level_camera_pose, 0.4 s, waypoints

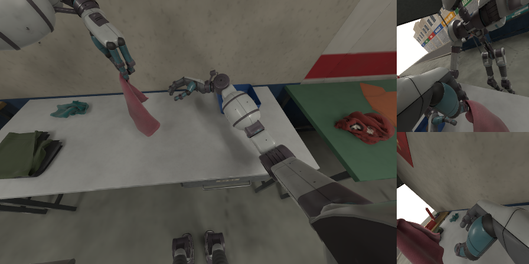R -127 451 567, -80 27 -53, -55 0 84, 45, tips 22 26 153, 30 91 155, 6 91 154. L -260 260 447, 9 99 -5, -81 11 58, 0, tips 21 -48 153, 31 -66 156, 7 -56 151. Base. Head -6 54. Camera 1486, 0 81 58, 100 0 0
R468613392420527447445500584045t500500500i500500500m500500500 L435565362509599495419511558000t500500500i500500500m500500500 B500500500 E500500

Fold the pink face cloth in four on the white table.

R466612392420525446444500583045t500499500 L435565361508599493424511565000t506461481i497530485m500505497 E501500
